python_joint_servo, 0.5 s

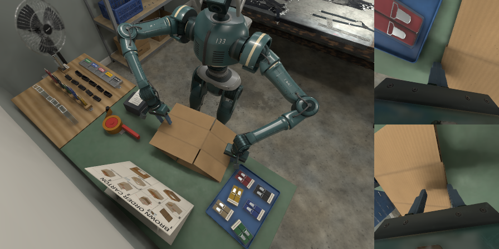R joints 102 22 -124 91 -61 46 43, 464 -33 971, -6 33 -94, 16 -93 -34, 51. L joints 51 70 -75 102 -107 70 43, 399 369 872, 1 -3 -100, 18 -98 3, 0. Torso joints 482. Base. Camera 817 417 1830, -40 -34 -85, -60 80 -3
right.servo_j([1.783, 0.380, -2.165, 1.592, -1.066, 0.808, 0.747])
right.gripper.move(0.051)
left.servo_j([0.887, 1.217, -1.311, 1.776, -1.864, 1.220, 0.754])
left.gripper.move(0.000)
torso.move(0.482)
base.move(0.000, 0.000, 0.000)

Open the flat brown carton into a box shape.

right.servo_j([1.803, 0.369, -2.130, 1.579, -1.034, 0.843, 0.746])
right.gripper.move(0.050)
left.servo_j([0.832, 1.257, -1.263, 1.716, -1.623, 1.063, 0.556])
